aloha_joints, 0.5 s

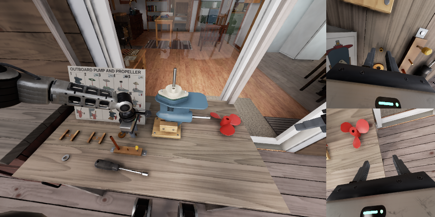R joints 135 103 -120 121 -98 88 19, 357 -439 232, 34 0 -94, 0 -100 0, 66. L joints 90 40 -120 102 83 -60 153, 418 183 27, 1 0 -100, -100 2 -1, 30. Torso joints 375. Base. Head 5 45. Camera 121 7 511, 71 6 -71, 9 -100 0
[1.575, 0.693, -2.102, 1.782, 1.445, -1.051, 2.673, 0.27, 2.352, 1.801, -2.093, 2.112, -1.703, 1.537, 0.338, 0.60, 0.375, 0.000, 0.000, 0.000, 0.089, 0.783]

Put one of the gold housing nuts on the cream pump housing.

[1.573, 0.674, -2.135, 1.765, 1.443, -1.017, 2.683, 0.27, 2.355, 1.798, -2.088, 2.111, -1.698, 1.544, 0.339, 0.60, 0.372, 0.000, 0.000, 0.000, 0.089, 0.783]
